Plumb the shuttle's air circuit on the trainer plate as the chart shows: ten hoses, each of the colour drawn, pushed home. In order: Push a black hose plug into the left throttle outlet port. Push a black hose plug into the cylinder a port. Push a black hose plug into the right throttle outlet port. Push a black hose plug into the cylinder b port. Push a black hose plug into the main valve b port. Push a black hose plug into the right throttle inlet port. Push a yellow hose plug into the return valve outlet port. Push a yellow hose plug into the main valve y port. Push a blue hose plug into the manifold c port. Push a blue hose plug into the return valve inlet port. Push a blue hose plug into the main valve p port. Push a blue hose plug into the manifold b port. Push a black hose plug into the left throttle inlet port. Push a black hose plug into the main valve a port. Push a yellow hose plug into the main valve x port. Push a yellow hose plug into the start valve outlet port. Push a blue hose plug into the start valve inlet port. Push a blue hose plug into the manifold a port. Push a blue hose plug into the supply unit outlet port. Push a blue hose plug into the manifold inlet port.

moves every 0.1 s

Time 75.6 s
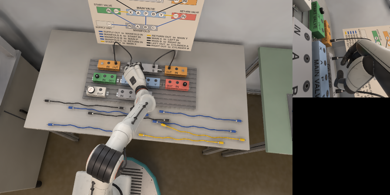C571 R485785385527571565432466565008t525546654i525588657m509562605r486557594l469555585e463679252

R460497487493514521500
R460497486493514521500
R462496486493514521500
R461496486492514522500
R461497487492513521500
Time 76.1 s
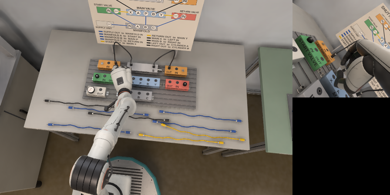C571 R462785377509587549469456584008t525546654i525588657m509562605r486557594l469555585e454674244

R462498487493513521500
R464498487493513520500
R468498488493511518500
R473498490494509515500
R480499493496507511500
